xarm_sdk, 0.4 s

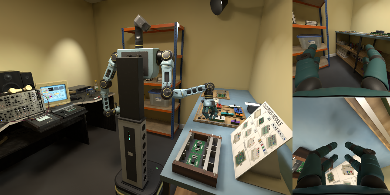R 48 -576 946, -19 -16 -97, 64 -77 0, 17, tips 18 -17 131, 19 16 131, -19 16 131, -19 -17 131. L 205 261 847, 83 -54 10, -55 -83 4, 112, tips 19 66 131, 19 -66 131, -19 -66 131, -19 66 131. Base. Camera -1056 -601 1401, 86 43 -28, 44 -90 -2
right.set_servo_cartesian([48.5, -576.4, 946.4, 179.8, 14.8, 39.5])
right.set_gripper_position(128)
right.move_thumb(18.4, -16.6, 130.8)
right.move_index(18.6, 16.5, 130.9)
right.move_middle(-18.6, 16.4, 131.0)
right.move_ring(-18.6, -16.5, 131.2)
left.set_servo_cartesian([204.8, 260.6, 847.4, 21.3, -84.0, 125.5])
left.set_gripper_position(850)
left.move_thumb(18.6, 66.1, 131.1)
left.move_index(18.6, -66.0, 131.1)
left.move_middle(-18.6, -66.0, 131.1)
left.move_ring(-18.6, 66.1, 131.0)
base.move(0.0, 0.0, 0.0)

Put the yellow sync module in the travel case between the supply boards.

right.set_servo_cartesian([195.7, -593.7, 942.7, 179.5, 14.4, 75.7])
right.set_gripper_position(132)
right.move_thumb(18.4, -16.8, 130.9)
right.move_index(18.6, 16.8, 131.0)
right.move_middle(-18.6, 17.0, 131.1)
right.move_ring(-18.6, -16.9, 131.3)
left.set_servo_cartesian([205.1, 260.5, 847.4, 21.2, -84.0, 125.6])
base.move(0.2, -0.1, 0.0)
